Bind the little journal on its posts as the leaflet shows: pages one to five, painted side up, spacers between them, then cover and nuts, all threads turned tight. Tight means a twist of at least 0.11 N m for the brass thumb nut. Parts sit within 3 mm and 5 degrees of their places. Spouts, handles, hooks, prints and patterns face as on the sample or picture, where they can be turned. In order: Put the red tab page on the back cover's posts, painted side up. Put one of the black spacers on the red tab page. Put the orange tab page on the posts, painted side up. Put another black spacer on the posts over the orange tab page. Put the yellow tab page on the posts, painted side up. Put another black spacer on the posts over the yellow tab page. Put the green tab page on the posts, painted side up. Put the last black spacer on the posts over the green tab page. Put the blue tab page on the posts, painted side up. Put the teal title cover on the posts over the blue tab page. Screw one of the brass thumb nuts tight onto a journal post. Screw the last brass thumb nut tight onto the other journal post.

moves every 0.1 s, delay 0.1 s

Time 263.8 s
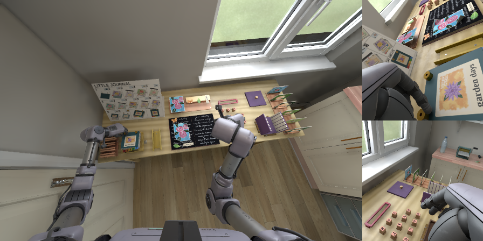C569 R560644308493590542599500517096t515488623i526605624m505606625r484606622l460602603e541651217 L401709305500600500421500439000t510465623i521444624m505457574r489460566l473463559e400640217

Lt506508502i501488502
Lt506508502i501488501
Lt502503501
Lt498500500
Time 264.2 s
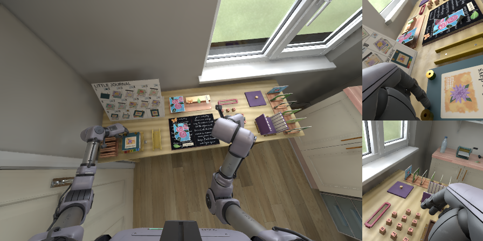C569 R560644308493590542599500517096t515488623i526605624m505606625r484606622l460602603e541651217 L401710305500600500421500439013t517473625i522433626m505456574r489460566l473463560e401640217

Lt498501499i501495499
hold
Li500497500
Lt500501500i500503500
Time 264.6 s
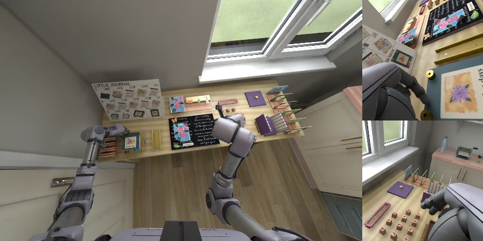C569 R560644308493590542599500517096t515488623i526605624m505606625r484606622l460602603e541651217 L401710305500600500421500439017t515474624i523428625m505456574r489460566l473463560e401640217

Li499505500
L500500500i499506500
Li500503500
hold
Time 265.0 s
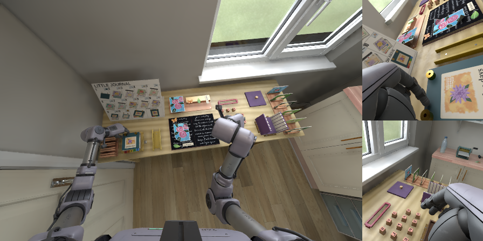C569 R560644308493590542599500517096t515488623i526605624m505606625r484606622l460602603e541651217 L401710305500600500421500439015t515474624i522433625m505456574r489460566l473463560e401640217

hold
L499499501500493500500
L498499502500485500500
L498499501500478500500
L498500501500473500500
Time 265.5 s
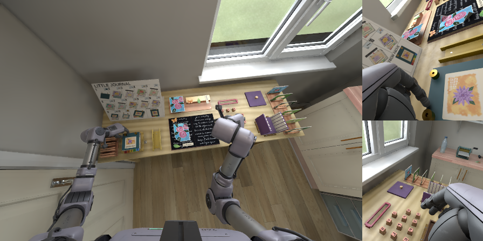C569 R560644308493590542599500517096t515488623i526605624m505606625r484606622l460602603e541651217 L401709305500600500428500431015t515474624i522433625m505456574r489460566l473463560e401641215

L499501500501471500500
L499501500501471500500
L499501500500475500500
L500501500500482500500
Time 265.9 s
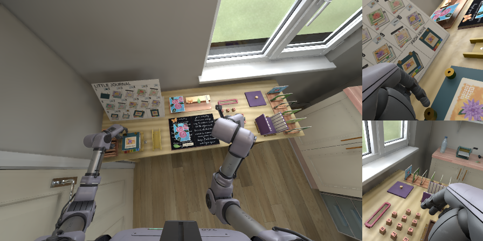C569 R560644308493590542599500517096t515488623i526605624m505606625r484606622l460602603e541651217 L400709305500600500463500407015t515474624i522433625m505456574r489460566l473463560e404643206

L500500500501491501500
L500500499500497501500t500499500i500501500
L500500500t500495500i499504500
L500500501500500500500
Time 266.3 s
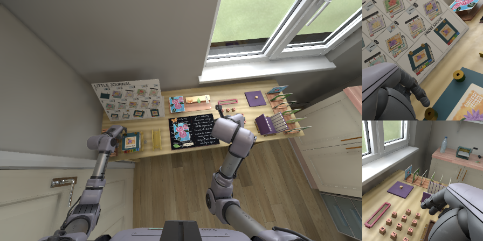C569 R560644308493590542599500517096t515488623i526605624m505606625r484606622l460602603e541651217 L400710305500600500479500402014t515474624i522433625m505456574r489460566l473463560e407645204

Lt500495500i499505500
Lt500496500i499505500
Lt500496500i499505500
Lt500496500i500501500
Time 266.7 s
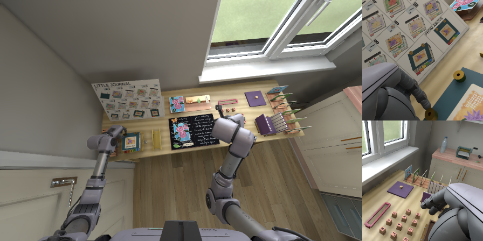C569 R560644308493590542599500517096t515488623i526605624m505606625r484606622l460602603e541651217 L400710306500600500479500402006t515469624i522438626m505456574r489460566l473463560e408645204

Lt500499499i500502499
Lt501495498i500507497m500500499r500500499l500500499
Lt501491497i499512496m500500497r500500497l500500497
Lt502488496i499513495
Lt501488496i499512496m500500497r500500497
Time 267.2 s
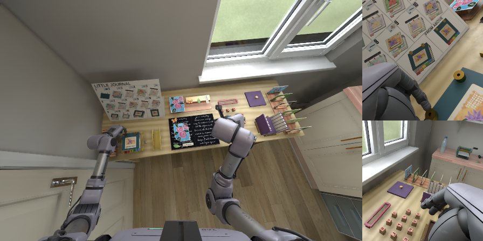C569 R560644308493590542599500517096t515488623i526605624m505606625r484606622l460602603e541651217 L400710305500600500479500402003t515467624i522441625m505456573r489460565l473463559e408645204

Lt502487496m500500497r500500497l500500498
L500500499500501500500m500500497l500500498
L499500499500502500500i499512496m500500497r500500497l500500498
L498500498500503500500i499513495m500500497r500499497l500500498
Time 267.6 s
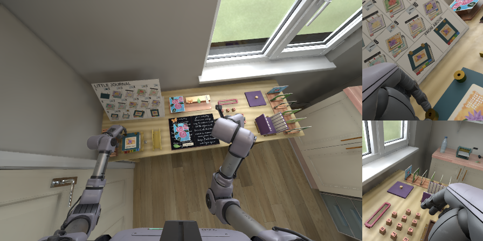C569 R560644308493590542599500517096t515488623i526605624m505606625r484606622l460602603e541651217 L400710305500600500479500402002t514466623i521441625m505456569r489460561l473463556e407645204

L498500498500504500500m500500497l500499498
L498501498500504500500m500500497r500499498l500499498
L499500499500504500500
L499500499500503500500m500499498r500499498l500499498
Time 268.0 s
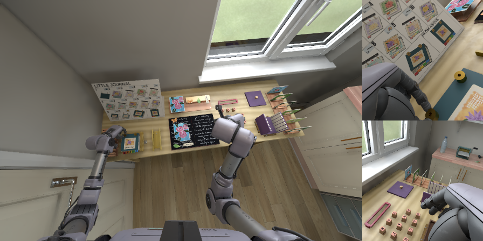C569 R560644308493590542599500517096t515488623i526605624m505606625r484606622l460602603e541651217 L399710305500600500474500404002t514466624i521442625m505456566r488459558l473462553e406644204

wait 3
Lt501494499i500506498
Lt500501500i500501500
Li500499500
hold
Lt500500499i500499500
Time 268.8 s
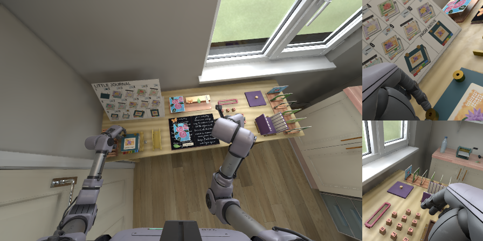C569 R560644308493590542599500517096t515488623i526605624m505606625r484606622l460602603e541651217 L399710304500600500471500404005t515468624i522440626m505455564r488458556l472461551e405644204

Lt500501500
Lt500505500i500495500m500500501r500500501l500500501
Lt500506501i501493500m500501505r500501505l500501504
Lt500504501m500501507r500502507l500502505
Li500498500m500501507r500502506l500501505
L500500500500497500500t500501500m500500505r500501505l500500504
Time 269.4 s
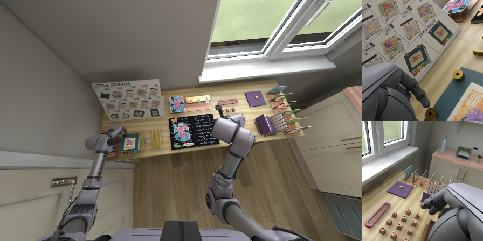C569 R560644308493590542599500517096t515488623i526605624m505606625r484606622l460602603e541651217 L399710304500600500471500404013t515473624i522433626m505456568r489459560l473462555e405644204

L501499499500492500500m500500504l500500503
L501499498500484500500r500500503
L501499498500477500500
L501500498500472500500
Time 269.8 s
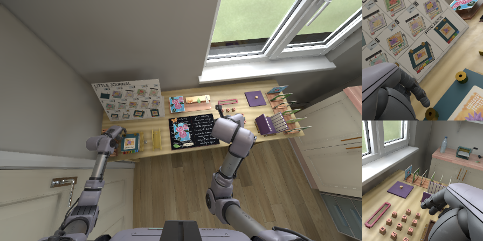C569 R560644308493590542599500517096t515488623i526605624m505606625r484606622l460602603e541651217 L399710304500600500484500401014t515474624i522434626m505457574r489460565l473462559e407645202

L501501498500469500500
L501501499500470500500
L501501499500473501500
L500500500500478501500
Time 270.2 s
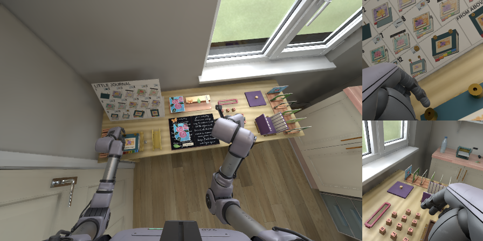C569 R560644308493590542599500517096t515488623i526605624m505606625r484606622l460602603e541651217 L399710303501600500527500404014t515474624i522434626m505457574r489460566l473462559e418649200

L500501500500483500500
L500501500500489500500
hold
hold
